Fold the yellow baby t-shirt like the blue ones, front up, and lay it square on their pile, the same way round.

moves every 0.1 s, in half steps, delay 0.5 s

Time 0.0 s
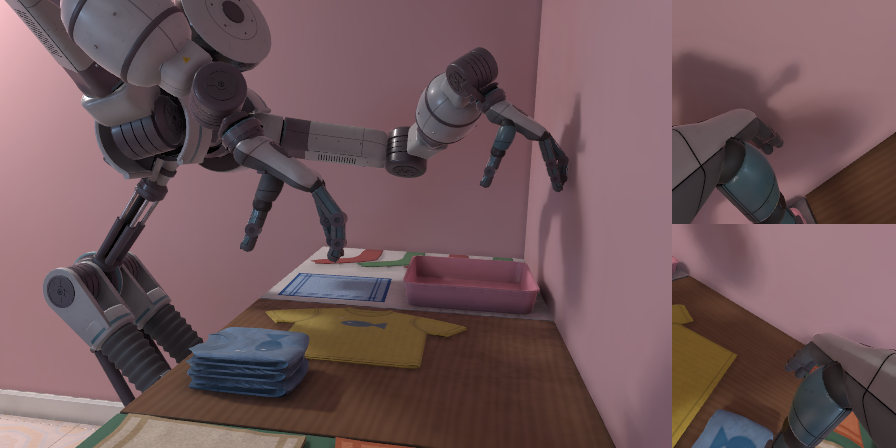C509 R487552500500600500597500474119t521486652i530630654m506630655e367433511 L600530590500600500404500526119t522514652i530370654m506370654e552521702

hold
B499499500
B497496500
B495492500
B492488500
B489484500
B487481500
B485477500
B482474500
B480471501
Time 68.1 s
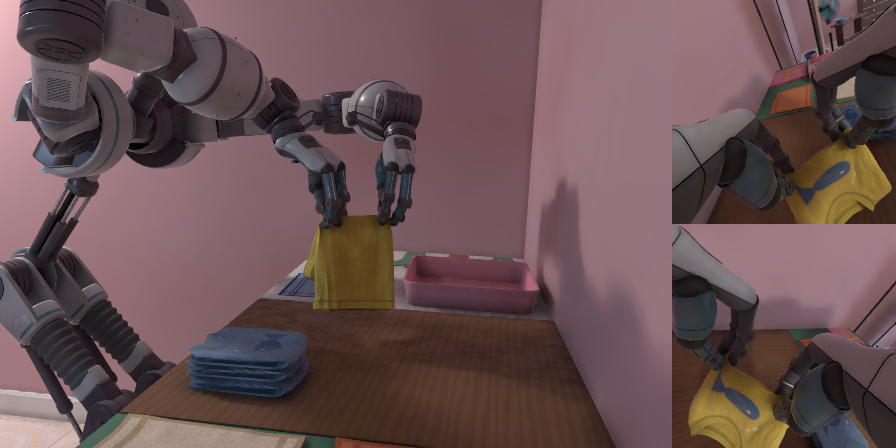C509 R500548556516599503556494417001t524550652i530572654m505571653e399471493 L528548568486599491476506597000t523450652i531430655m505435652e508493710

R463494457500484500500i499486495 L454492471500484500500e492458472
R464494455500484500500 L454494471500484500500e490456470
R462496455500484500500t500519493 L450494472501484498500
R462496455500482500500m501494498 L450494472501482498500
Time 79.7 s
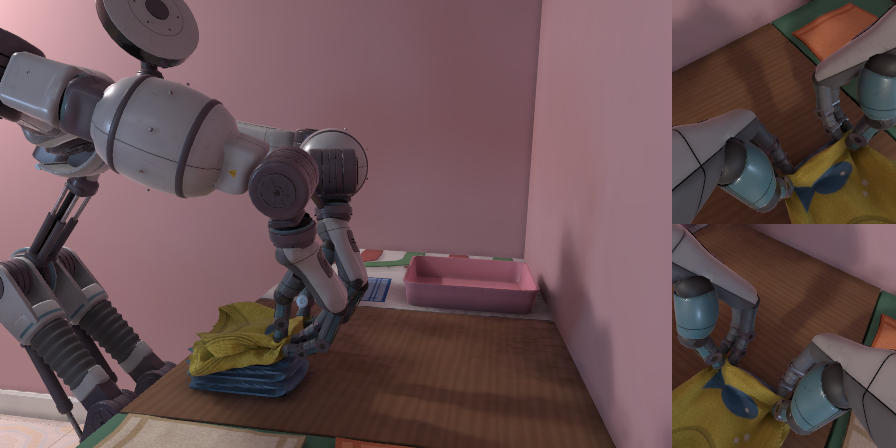C509 R487585486453584527587548500000t525550652i530571654m505569653e383490484 L494584516447584495420451534000t521450651i531430654m505435652e492522644

hold
R501500503i499486495m501495498 L502500501t503481493
R503500503t498514495i499489497m501497499 Lt502486495i499512495m501501499
R504500501499498502500t497501499i499498499m501502500 L504500499t501500499i499502498m501494501
Rt497494501i500501501m500503501 Lt500505501i499499500m500494502
R502498501t497490501i500506501m500507501 L502498501t500510502i499495500m500491502
R502498501t497493501i500503501m500503501 L500498500m500495501
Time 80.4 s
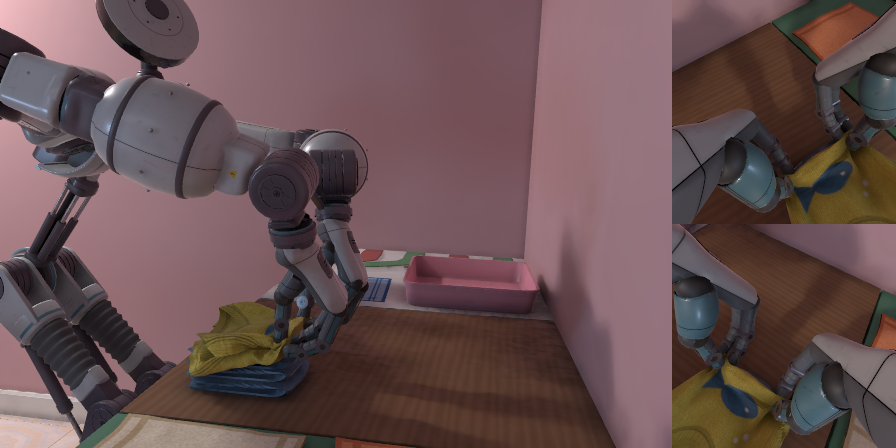C509 R487585487454584527588548500000t525550652i530571654m505569653e383490484 L494584516447584495420452534000t521450651i531430654m505435652e492522644

Rt498492500i500505500m500505500 L500496500t501509501i500493500m500494500
R503498499t499499500i500501500m500501500 L503498499t500502500i500498500m500499500
Rt500497500i500504500m500503500 Lt500503500i500496500m500496500
Rt501495500i500506500m500506500 Lt500505500i500495500m500494500
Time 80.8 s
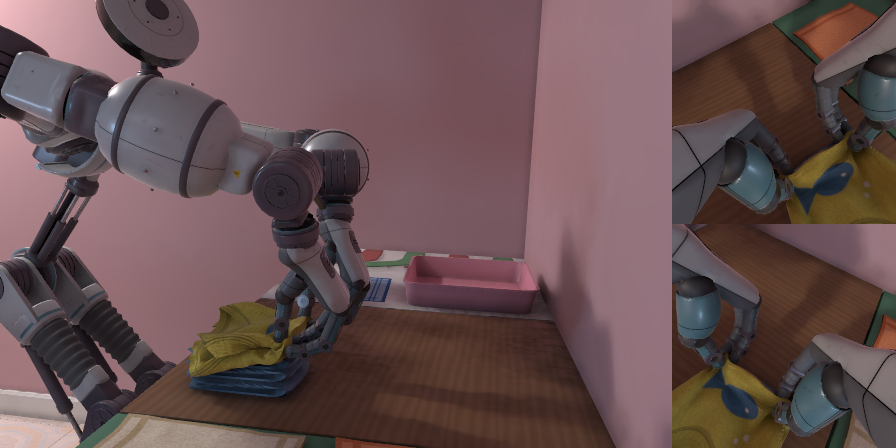C509 R487585487453584526587549500008t522545653i530573655m506573654e384490484 L495584516447584495420451534005t521454652i530429654m506428654e492522644

Rt501493500i500507500m500507500 L500500500t500507500i500493500m500493500
R500498500t500495500
hold
hold
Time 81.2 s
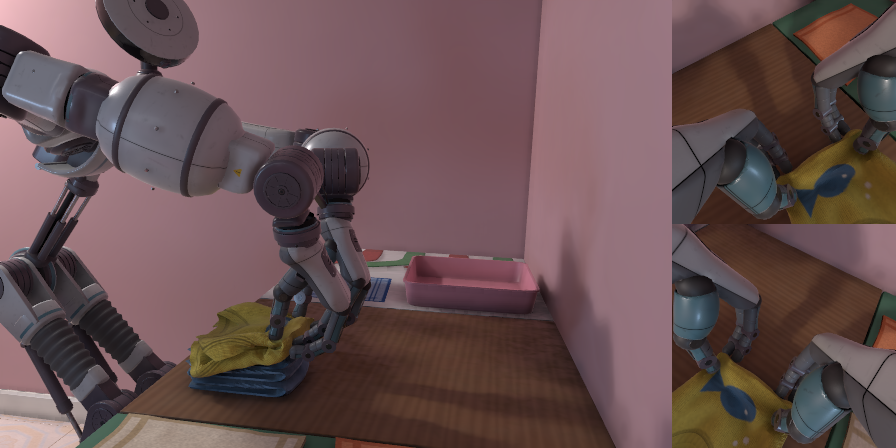C509 R488584487453584526587549500017t521539653i530577655m506577654e385490484 L496584516447584495420452534017t521461653i530423654m506424654e492522644

Rt500497500i500502500m500502500 L500498500t500502500i500498500m500498500
hold
Lt500502500m500498500
Rt500499500
